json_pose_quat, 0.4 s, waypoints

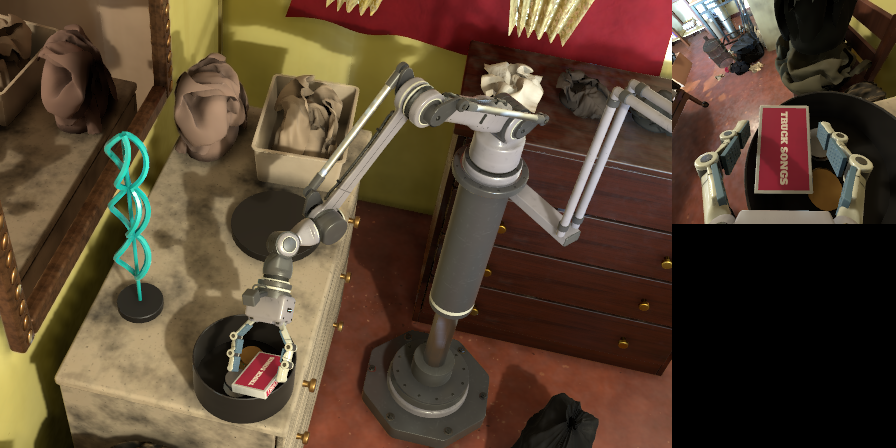R 699 149 95, 57 56 -60, 51 -81 -28, 87. Camera 1225 914 1466, -46 -52 -72, -81 58 9
{"arm": {"position": [0.699, 0.149, 0.095], "rotation": [0.241, -0.874, -0.188, -0.377], "gripper": 0.087}}

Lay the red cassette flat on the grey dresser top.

{"arm": {"position": [0.699, 0.150, 0.092], "rotation": [0.240, -0.875, -0.188, -0.377], "gripper": 0.061}}
